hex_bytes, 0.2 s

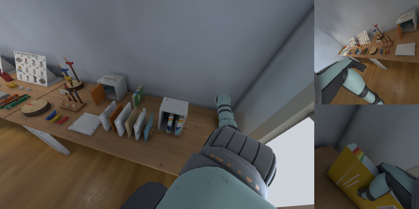R 542 596 505, 0 100 0, 96 0 -27, 22, tips 13 21 104, 17 55 105, 4 56 105. L -522 189 36, 0 100 0, 71 0 -71, 81, tips 13 10 103, 18 -89 104, 3 -90 105. Base. Head -45 40. Camera 1431, 3 68 74, 100 -5 0

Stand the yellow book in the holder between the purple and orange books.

80180071A800800800EA37FF8127FE8067DC7F17FF7E37FD8048007FD800800800000800800800800800800800800800800800800800800
